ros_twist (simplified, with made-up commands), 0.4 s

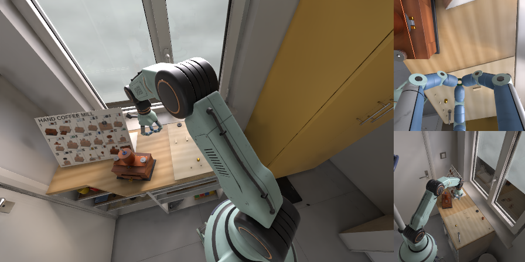R 563 159 178, -1 0 -100, 48 -88 0, 10, tips 0 -12 132, 11 7 132, -12 7 132. Base. Camera 37 173 733, 57 -31 -76, -48 -88 0

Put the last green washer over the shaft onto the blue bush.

twist: {linear: {x: -0.083, y: 0.194, z: 0.094}, angular: {x: -0.01, y: -0.01, z: 0.00}}
gripper: {position: 0.000}
thumb: {thumb_x: 0.000, thumb_y: 0.000, thumb_z: 0.000}
index: {index_x: 0.000, index_y: 0.000, index_z: 0.000}
middle: {middle_x: 0.000, middle_y: 0.000, middle_z: 0.000}
cmd_vel: {linear: {x: 0.000, y: 0.000}, angular: {z: 0.000}}
